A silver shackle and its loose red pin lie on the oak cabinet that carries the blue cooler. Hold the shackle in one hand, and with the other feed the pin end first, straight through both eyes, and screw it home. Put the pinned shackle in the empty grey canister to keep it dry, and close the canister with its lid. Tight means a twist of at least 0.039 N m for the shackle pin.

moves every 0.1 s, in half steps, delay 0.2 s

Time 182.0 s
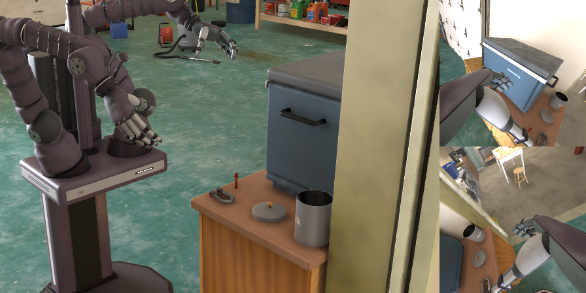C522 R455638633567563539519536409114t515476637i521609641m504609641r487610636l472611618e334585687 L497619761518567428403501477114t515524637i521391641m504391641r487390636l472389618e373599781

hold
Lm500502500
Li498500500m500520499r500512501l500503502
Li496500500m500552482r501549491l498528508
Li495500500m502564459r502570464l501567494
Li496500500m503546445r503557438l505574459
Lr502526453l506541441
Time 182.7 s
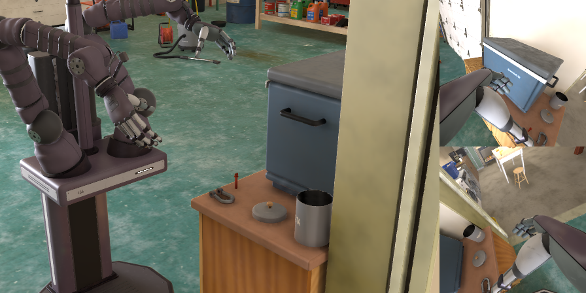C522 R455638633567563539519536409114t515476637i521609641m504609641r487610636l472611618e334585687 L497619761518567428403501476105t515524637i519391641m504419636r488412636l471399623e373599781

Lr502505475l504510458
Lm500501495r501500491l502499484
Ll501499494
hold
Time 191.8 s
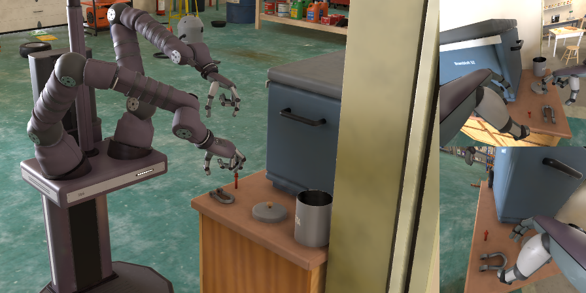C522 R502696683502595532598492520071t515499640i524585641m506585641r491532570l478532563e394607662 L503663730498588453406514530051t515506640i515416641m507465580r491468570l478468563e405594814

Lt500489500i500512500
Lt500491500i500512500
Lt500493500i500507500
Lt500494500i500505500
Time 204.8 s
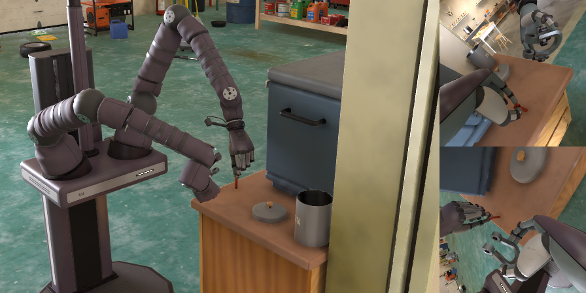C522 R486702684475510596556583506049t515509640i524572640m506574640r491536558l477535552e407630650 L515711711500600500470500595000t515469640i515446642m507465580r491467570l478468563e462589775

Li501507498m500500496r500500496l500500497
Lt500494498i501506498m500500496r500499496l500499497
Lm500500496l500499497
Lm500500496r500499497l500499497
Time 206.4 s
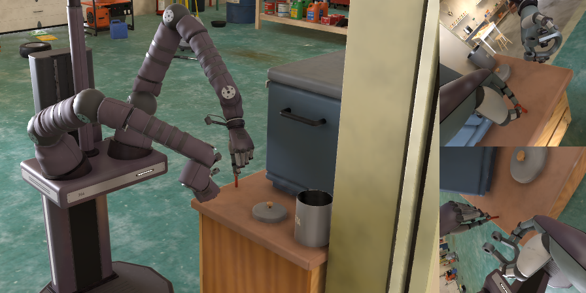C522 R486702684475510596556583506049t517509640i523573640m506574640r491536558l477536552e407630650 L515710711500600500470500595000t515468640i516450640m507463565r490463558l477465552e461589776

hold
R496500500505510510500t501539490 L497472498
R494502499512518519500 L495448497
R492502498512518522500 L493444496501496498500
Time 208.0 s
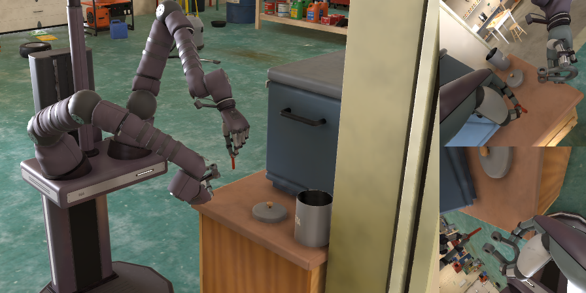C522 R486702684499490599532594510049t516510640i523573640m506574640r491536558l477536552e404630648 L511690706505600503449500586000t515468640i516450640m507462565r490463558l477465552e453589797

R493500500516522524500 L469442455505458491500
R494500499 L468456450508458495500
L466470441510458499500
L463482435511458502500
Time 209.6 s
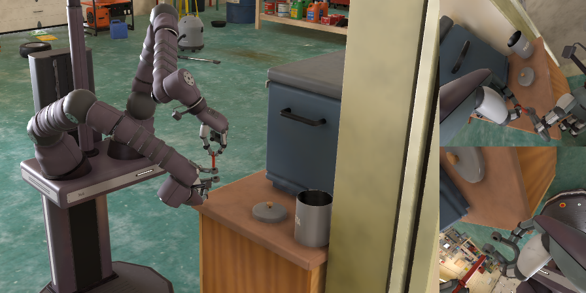C522 R486702683518480596517597517049t515510640i523573640m506574640r491536558l477536552e402629646 L496678678501598522404495528000t515468640i516450640m507462565r490463558l477465552e452587760

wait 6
R498498503 L501500503
hold
hold
hold
L498498503
L500502504495500504500
L500506507491498506500
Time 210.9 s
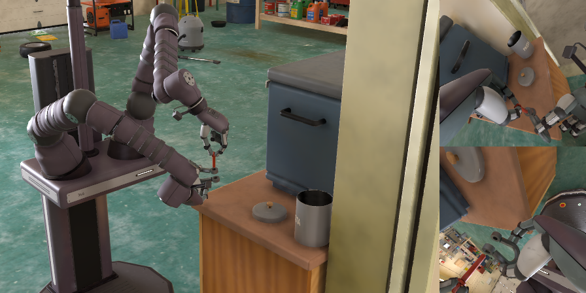C522 R486702684518480596517597517049t515510640i523573640m506574640r491536558l477536552e402629646 L496678678501598522404495528000t515468640i516450640m507462565r490463558l477465552e452587761

L502508508490498505500
L500508507
L501504503
L501502503
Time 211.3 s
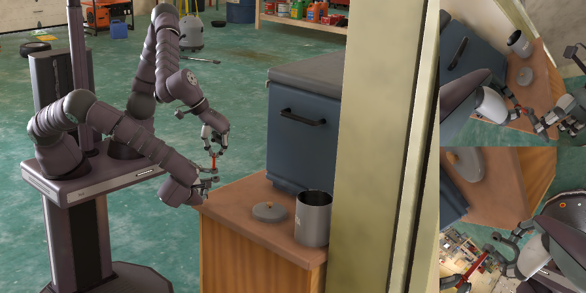C522 R486702684518480596517597517049t515510640i523573640m506574640r491536558l477536552e402629646 L496679679498598517404493527000t515468640i516450640m507462565r490463558l477465552e453586763

L502502501
L502502501
hold
L499500502499500497500
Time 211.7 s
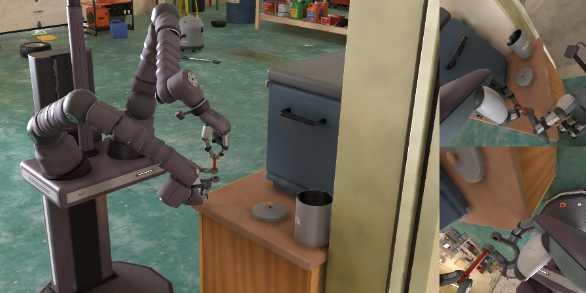C522 R486702684518480596517597517049t515510640i523573640m506574640r491536558l477536552e402629646 L497680679498599517404493527000t515468640i516450640m507462565r490463558l477465552e453586763

L495500504498502492500
L490502505495504485500
L487504506494504482500
L484506507493504481500
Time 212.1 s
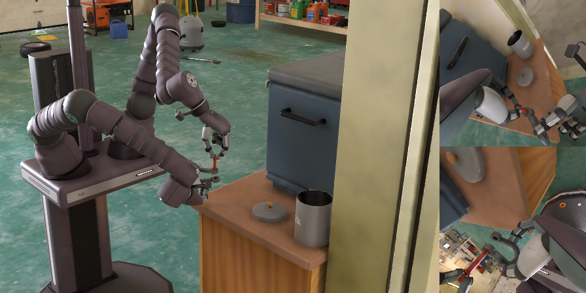C522 R486702684518480596517597517049t515510640i523573640m506574640r491536558l477536552e402629646 L497681679501599516404496528000t515468640i516450640m507462565r490463558l477465552e453586763

L484508507494504482500
L487508506494504482500
L490510505495504485500
L494510506
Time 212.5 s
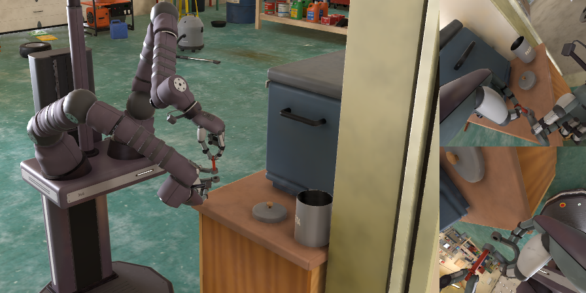C522 R486702684518480596517597517049t515510640i523573640m506574640r491536558l477536552e402629646 L495682680512598512405508530000t515468640i516450640m507462565r490463558l477465552e452586766

L497512505
L500512504
L501512503t502492498i501508497
L501510503
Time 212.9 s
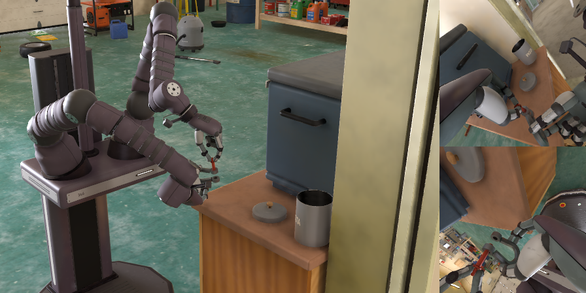C522 R486702684518480596517597517049t515510640i523573640m506574640r491536558l477536552e402629646 L495684680517598510406513531000t515468640i516450640m507462565r490463558l477465552e452586766

L501510503
L500508504
L500506504
Rt503538490 L499504502
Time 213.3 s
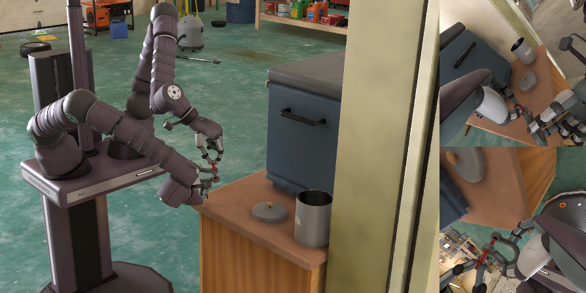C522 R486702684518480596517597517049t515510640i523573640m506574640r491536558l477536552e402629646 L495687681517598510406513531000t516468640i516450640m507462565r490463558l477465552e452586765

hold
hold
hold
hold
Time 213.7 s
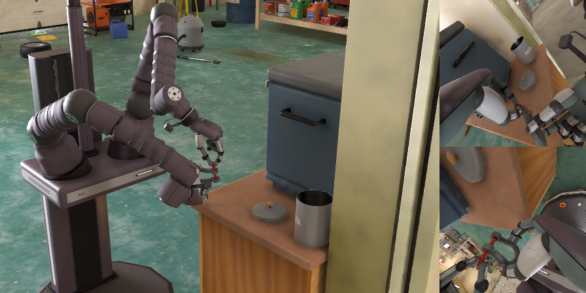C522 R486702684518480596517597517049t515510640i523573640m506574640r491536558l477536552e402629646 L495688681517598511406513531000t516468640i516450640m507462565r490463558l477465552e452586764

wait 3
L497498501501500498500
Le492498490
L496500502503500499500
L498502503
R499498502 L498504503
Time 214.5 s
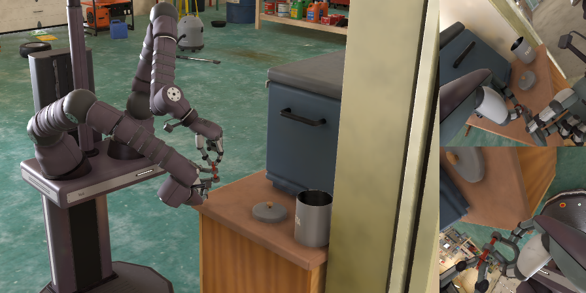C522 R486702684518480596517597517049t515510640i523573640m506574640r491536558l477536552e402629646 L495688681518598511406513532000t516468640i516450640m507462565r490463558l477465552e452586764

L501506503
hold
L499504502499496497500
L499502502496482495500
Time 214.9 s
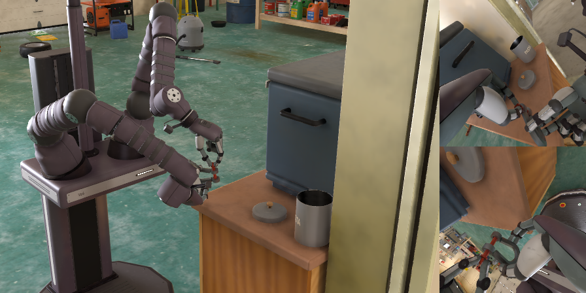C522 R486702684518480596517597517049t516510640i523573640m506574640r491536558l477536552e402629646 L495689681518598512406513532000t516468640i516450640m507462565r490463558l477465552e451586763

L497502501494468494500
R499496502500500500500 L497500501493458493500
L497500501493456493500
L499500502494454491500
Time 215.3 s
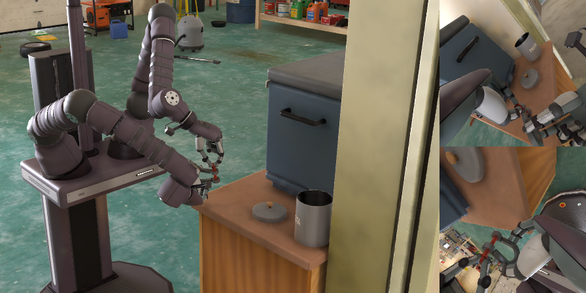C522 R486702684518480596516597517049t516510640i523573641m506574641r491536558l477536552e402629646 L495689681518598512403516519000t515468640i516450640m507462565r490463558l477465552e450586760

L499500502495454492500
L498500503494456494500
L496502502493456493500
Rt500538491i499478494m499478492 L497502501493456493500
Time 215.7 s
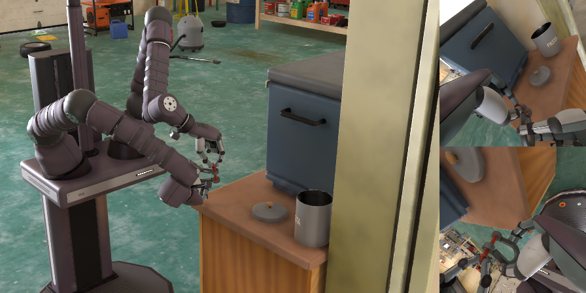C522 R486702684518480596516597517049t517510640i523573641m506574641r491536558l477536552e402629646 L496689681519597513403521491000t515468640i516450640m507462565r490463558l477465552e448587751

L497502501494454491500
L499502502494454494500
L499502502494460494500
L499502502496474495500
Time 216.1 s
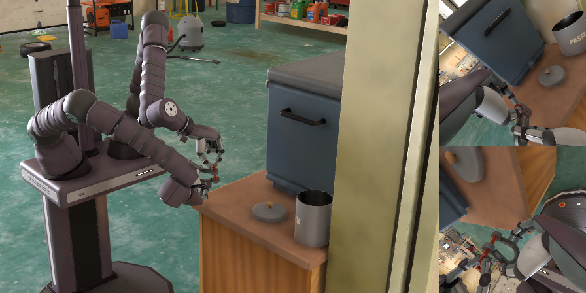C522 R486702684518480596516597517049t516510640i524573641m506574641r491536558l477536552e402629646 L495689681520597514410524464000t515468640i516450640m507462565r490463558l477465552e446589743

hold
L499502502500496500500
hold
hold
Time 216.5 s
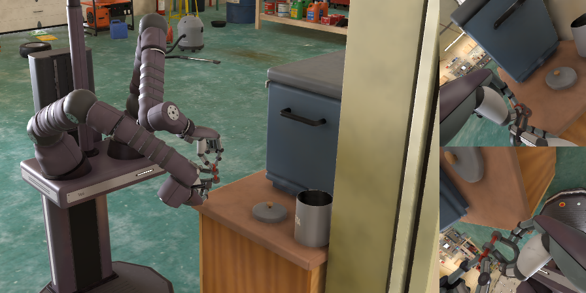C522 R486702684518480596516597517049t516510640i524573641m506574641r491536558l477536552e402629646 L495689681520597515417525450000t515468640i516450640m507462565r490463558l477465552e445591738

hold
L498500503
R499496502 L499496502
Rt499538491m500478492 L499494502498502499500
L502496501
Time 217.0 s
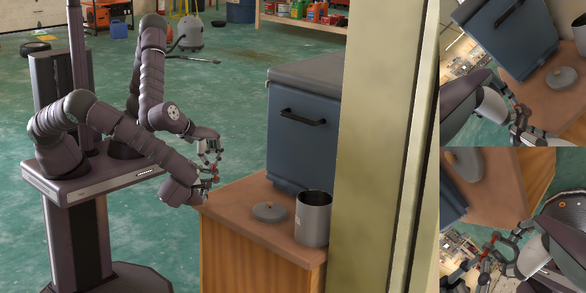C522 R486702684518480596516597517049t516510640i524573641m506574641r491536558l477536552e402629646 L495689681520597515417525450000t515468640i516450640m507462565r490463558l477465552e445591738

L503498499
hold
L503500499
hold
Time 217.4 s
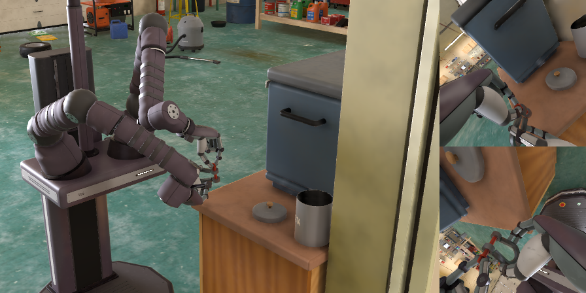C522 R486702684518480596516597517049t515510640i524573641m507574641r491536558l477536552e402629646 L496689681520597515417525450000t515468640i516450640m507462565r490463558l477465552e445591738

L501502503
L498502503
L497504505
L494504506t503492498i501509496
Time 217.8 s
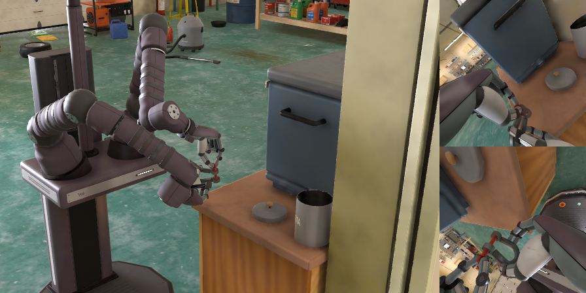C522 R486702684518480596516597517049t516510640i524573641m507574641r491536558l477536552e402629646 L496689681520597514417525450000t515468640i516450640m507462565r490463558l477465552e445591738

hold
L497504505
hold
hold
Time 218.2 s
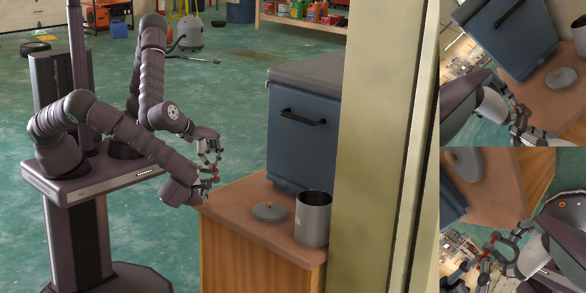C522 R486703684518480596516597517049t516510640i524573641m506574641r491536558l477536552e402629646 L495689681520597514417525450000t516468640i515450640m507462565r490463558l477465552e445591738

hold
L499498502
L497494501
L496492500
L496492500
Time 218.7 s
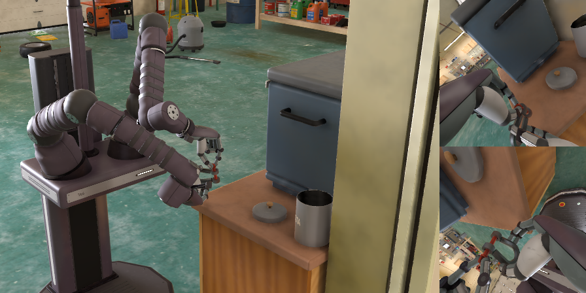C522 R486702684518480596516597517049t516510640i524573641m506574641r491536558l477536552e402629646 L495689681520597514417525450000t516468640i515450640m507462565r490463558l477465552e445591739

hold
hold
hold
hold
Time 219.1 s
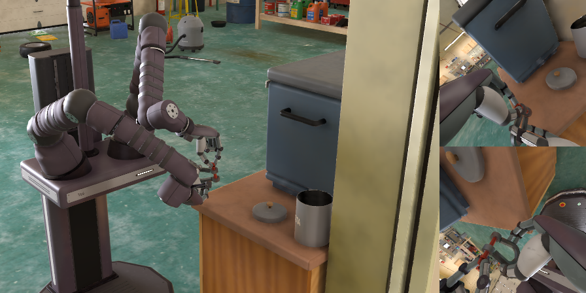C522 R486702684518480596516597517049t514510640i524572641m507574640r491536558l477536552e402629646 L495688681520597514417525450000t516468640i515450640m507462565r490463558l477465552e445591739

Rt503538490i497479494
hold
hold
L499498502501500498500
L494498501502500497500
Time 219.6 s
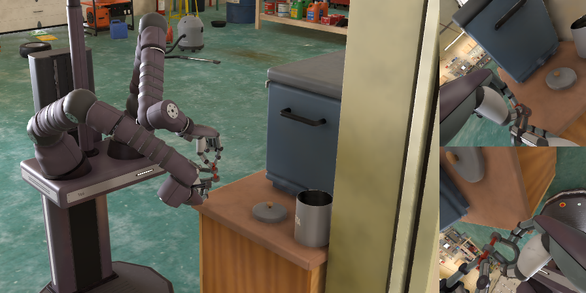C522 R486702684518480596516597517049t514510640i524572641m507574640r491536558l477536552e402629646 L495688681520597514417525450000t516468640i515450640m507462565r490463558l477465552e445591739

hold
hold
L499500502
Rt504538491 L499502502t500492498
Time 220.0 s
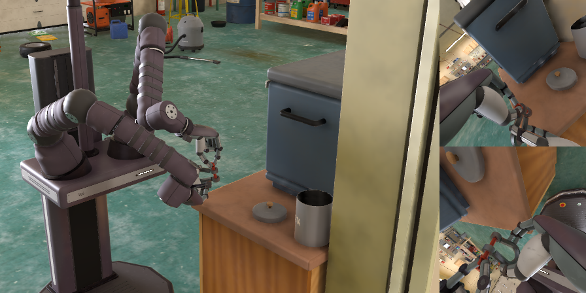C522 R486702684518480596516597517049t514510640i524572641m507574640r491536558l477536552e402629646 L495688681522596515417526450000t516468640i515450640m507462565r490463558l477465552e444591738

L501504503
L500504504
L500504504
L499504502
